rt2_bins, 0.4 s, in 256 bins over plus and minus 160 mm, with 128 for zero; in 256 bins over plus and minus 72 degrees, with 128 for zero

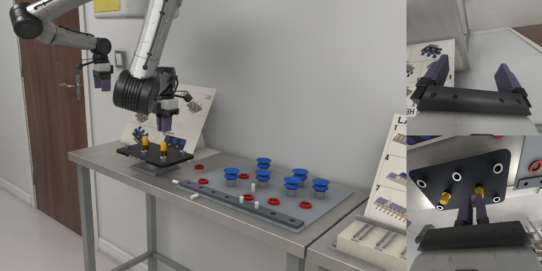R 91 -18 150, 0 0 -100, 30 -95 0, 11. L 24 475 231, 0 0 -100, 0 100 0, 94. Base. Camera -477 -1253 489, 49 83 -26, 86 -50 1

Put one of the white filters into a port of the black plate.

0 122 200 135 128 128 128 255 128 128 128 128 128 128 0 128 128 128
